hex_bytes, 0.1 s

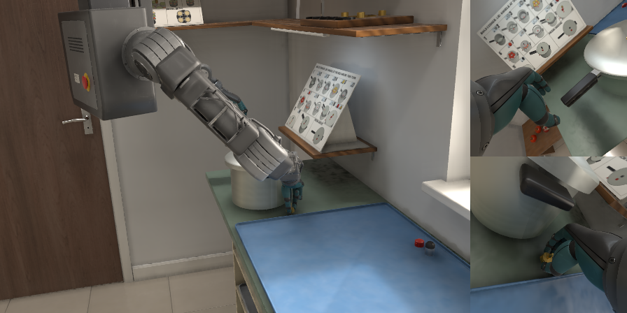R 150 664 1461, -1 100 -1, 32 1 95, 20, tips 16 31 124, 23 67 125, 6 65 125, -10 43 56. L -36 442 1866, 1 100 1, -100 1 -4, 60, tips 15 -9 124, 21 -84 125, 4 -84 125, -12 -85 122. Base. Camera 687, -2 31 95, 100 6 0

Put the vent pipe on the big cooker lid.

7A081D724800800800F0E8008008008008008008008008008008008008008008008008008005FF800800800800800800800800800800800800800800800
